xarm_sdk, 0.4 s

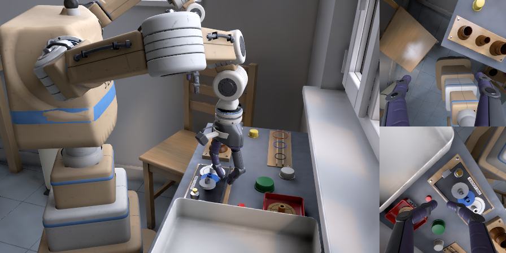R 375 -332 842, -1 1 -100, -40 92 1, 18, tips 0 -19 144, 0 15 145. L 387 135 922, 0 0 -100, 0 -100 0, 126, tips 0 75 146, 0 -74 147. Base. Camera 160 -1008 1311, 17 89 -43, 98 -19 0
right.set_servo_cartesian([374.8, -331.7, 842.4, 179.5, -0.1, -156.6])
right.set_gripper_position(121)
right.move_thumb(0.0, -19.0, 144.5)
right.move_index(0.0, 15.5, 144.8)
left.set_servo_cartesian([386.8, 135.3, 922.4, -179.9, 0.1, 0.0])
left.set_gripper_position(850)
left.move_thumb(0.0, 74.6, 146.0)
left.move_index(0.0, -74.0, 146.6)
base.move(0.0, 0.0, 0.0)

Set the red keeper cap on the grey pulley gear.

right.set_servo_cartesian([402.8, -358.6, 813.4, 180.0, 0.1, -172.6])
right.set_gripper_position(187)
right.move_thumb(0.0, -22.6, 145.7)
right.move_index(0.0, 21.9, 146.8)
left.set_servo_cartesian([386.6, 135.2, 922.5, -179.9, 0.1, 0.0])
base.move(0.2, 0.0, 0.0)
